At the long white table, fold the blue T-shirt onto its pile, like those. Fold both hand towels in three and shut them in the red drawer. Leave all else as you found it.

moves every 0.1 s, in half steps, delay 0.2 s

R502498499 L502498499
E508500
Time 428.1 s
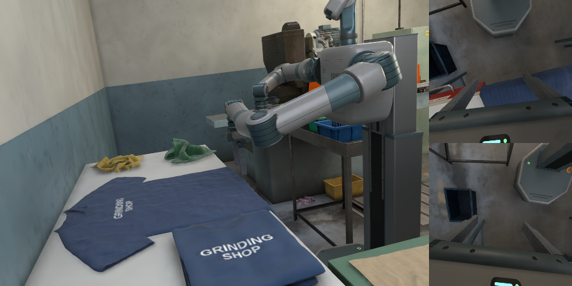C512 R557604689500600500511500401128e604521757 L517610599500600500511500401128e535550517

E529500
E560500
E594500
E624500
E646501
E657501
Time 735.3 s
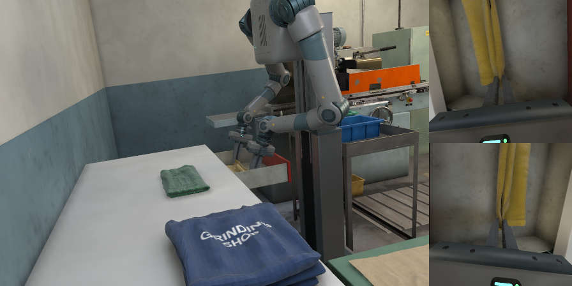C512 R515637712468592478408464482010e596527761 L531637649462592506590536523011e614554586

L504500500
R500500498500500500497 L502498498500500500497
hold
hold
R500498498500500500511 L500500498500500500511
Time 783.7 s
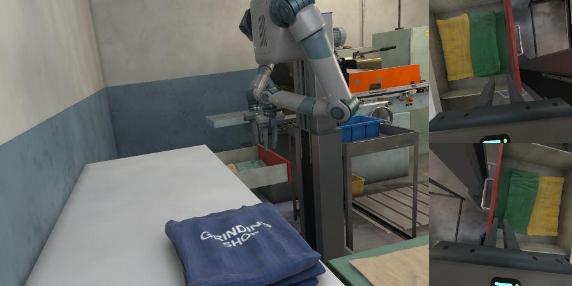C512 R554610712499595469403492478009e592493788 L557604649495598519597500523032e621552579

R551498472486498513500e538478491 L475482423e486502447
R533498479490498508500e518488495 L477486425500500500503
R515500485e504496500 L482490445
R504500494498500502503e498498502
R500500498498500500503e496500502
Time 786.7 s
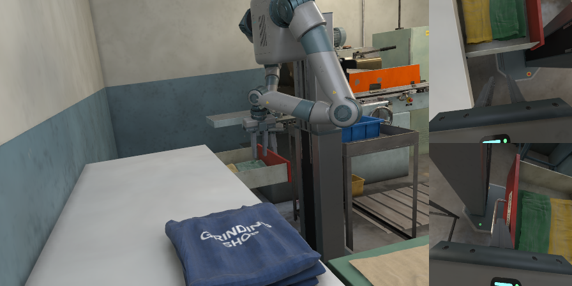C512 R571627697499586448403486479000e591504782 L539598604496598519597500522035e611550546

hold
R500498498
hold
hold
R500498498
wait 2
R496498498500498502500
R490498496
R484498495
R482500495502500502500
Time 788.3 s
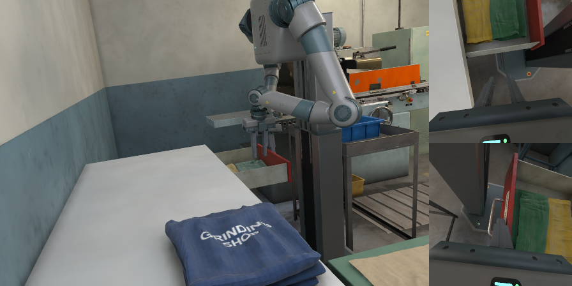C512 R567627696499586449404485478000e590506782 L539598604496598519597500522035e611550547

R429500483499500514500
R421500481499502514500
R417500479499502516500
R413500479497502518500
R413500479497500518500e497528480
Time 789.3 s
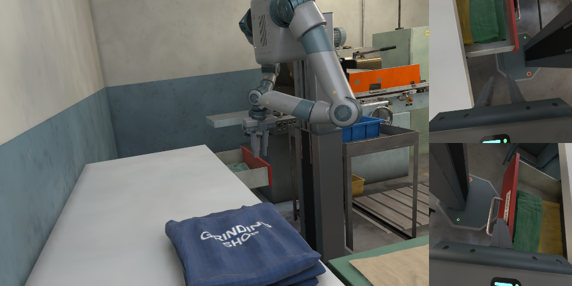C512 R541627690485583447407469478000e586515777 L539598604496598519597500522035e611550547

R411498479499502518500e479532481
R411498479497502516500e485534477
R411498479497500518500e491534470
R413498481497500516500
R413498481499502518500
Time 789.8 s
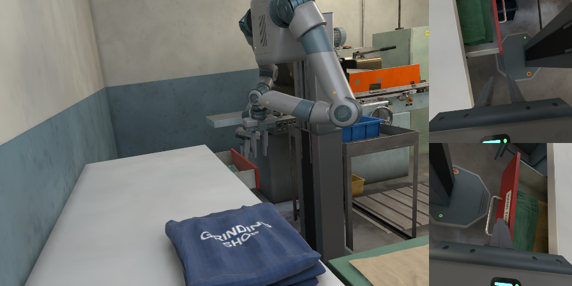C512 R525628686476581446411460479000e582521774 L539598604496598519597500522035e611550547

R417498481499502516500
R419498483499502514500
R425498483
R431498485
R439496486
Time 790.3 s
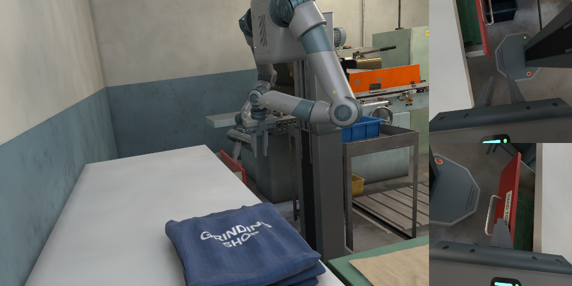C512 R510628683469578445415452480000e577527770 L539598604496598519597500522035e611550547

R447496488
R456496490
R462496491
R472496495
hold
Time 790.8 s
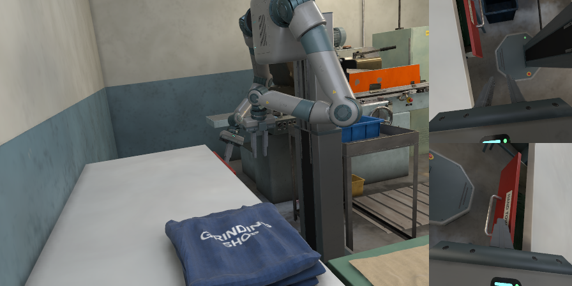C512 R500628681469577445415451480000e571530768 L539598604496598519597500522035e611550547

hold
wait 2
R486496497
R482496497
R478496495
R476496495
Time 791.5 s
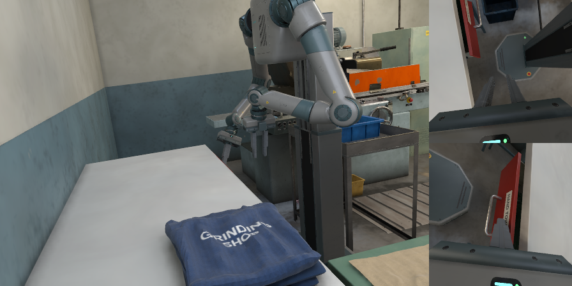C512 R498628680469577445415451480000e569530768 L539598604496598519597500522035e611550547

R476496495
R474496495
R476496495
R476496495
R476496495
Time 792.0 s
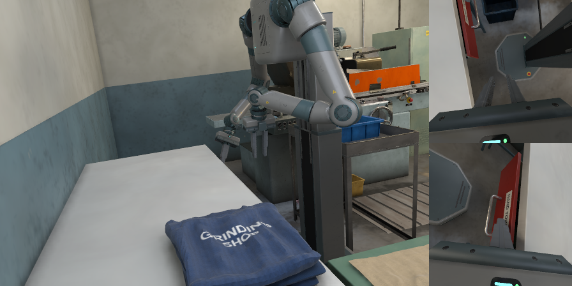C512 R495628679469577445415451480000e567531767 L539598604496598519597500522035e611550547

R476496495
R476496495
R478496495
R480496495
R480496495
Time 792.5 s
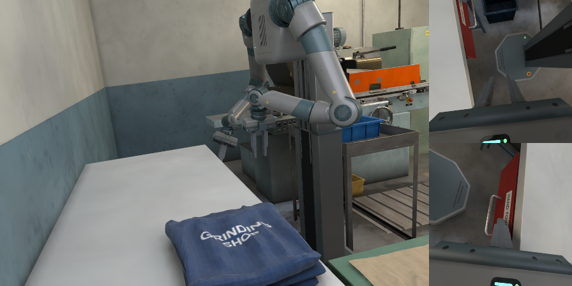C512 R492628679468577445415451480000e565532766 L538598604496598519597500522035e611550547

R480496497
R478496495
R474496495
R500500500500500500500
R500498500500500504500
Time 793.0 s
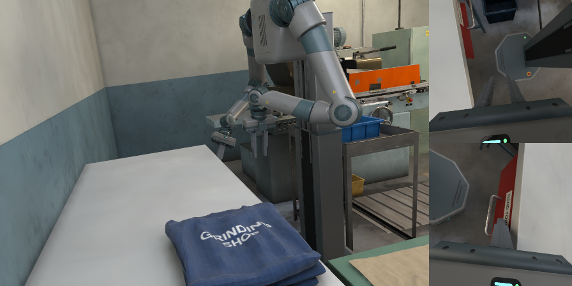C512 R490628678469578445415452480000e563533766 L539598604496598519597500522035e611550547

hold
hold
hold
R498498498
R500496500500502502500 L502498500500500500510
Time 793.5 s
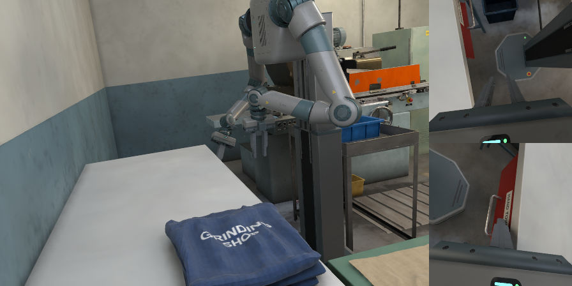C512 R490628678468578445415451480000e564533766 L538598604496598519597500523035e611550547

R508492504 L502500498
R518488509 L504500498500500500511
R537482519500502498500 L506500498
R547474524502502496500 L508498498500500500510
R553466532504502494500 L510498498
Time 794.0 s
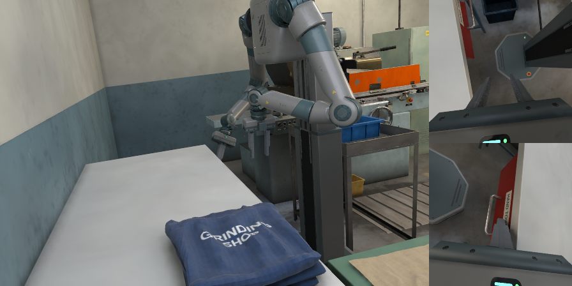C512 R492627679467577446415450480000e567531767 L539598604496598519597499522056e611550546

R553458536506502490521 L510498498500500500510
R550452538507502486500 L510500498
R546446538507502482540 L510500498500500502511
R542442540509502480500 L510500496
R542440542509502480521 L512498496500500500510
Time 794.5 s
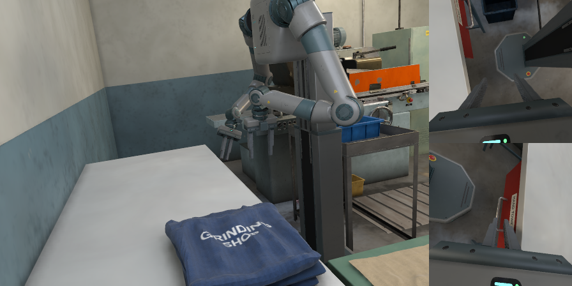C512 R502619686472581449412457480035e574523774 L540598603496598518597500522086e613549546

R542442544511502480500 L512498496
R544444546511502480522 L510498498500500500511
R544448548511502480500 L510500498
R544452550513502479521 L510500498500500500510
R542456550513502481500 L510500498
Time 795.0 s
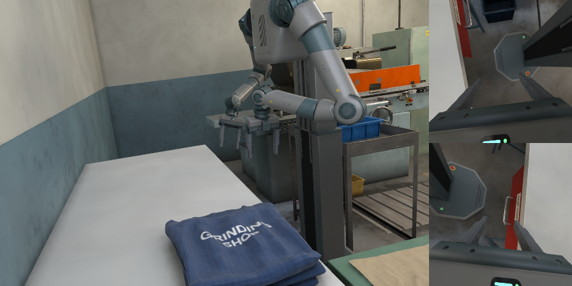C512 R510607695483588455406471479085e574511783 L542598603496598518597500522108e615548545

R540460546513502481521 L510498498500500500510
R536466541509500484500
R527474531508500488500 L506498498
R517484519 L504500498
hold
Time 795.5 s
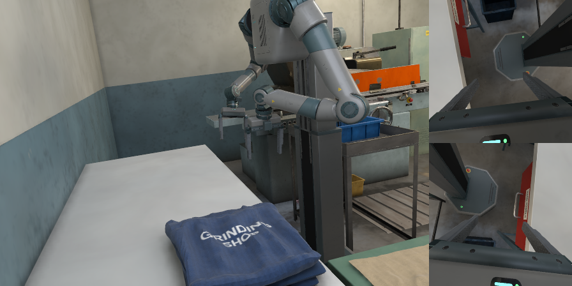C512 R518600705493592462404484479127e571502789 L544598603496598518597500522128e616547545

hold
hold
hold
hold
hold
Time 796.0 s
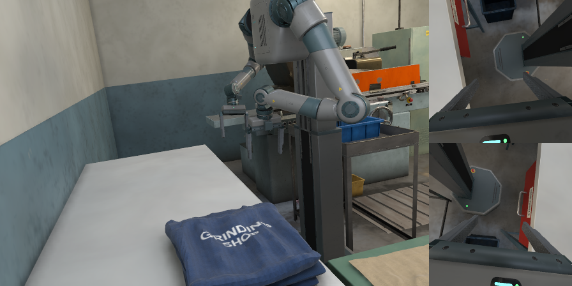C512 R520598707496593464403488478127e570499791 L544598603496598518597500522128e617547545

L502498498
hold
hold
hold
hold
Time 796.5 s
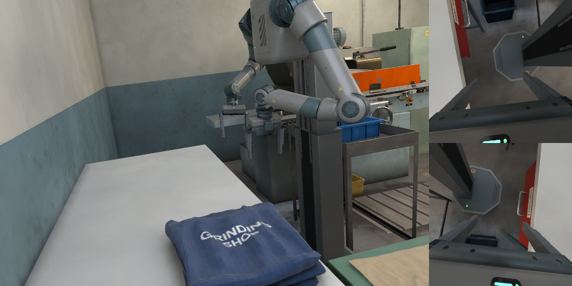C512 R520598707496593464403488478127e570499791 L544598603496598518597500522128e617547544

done
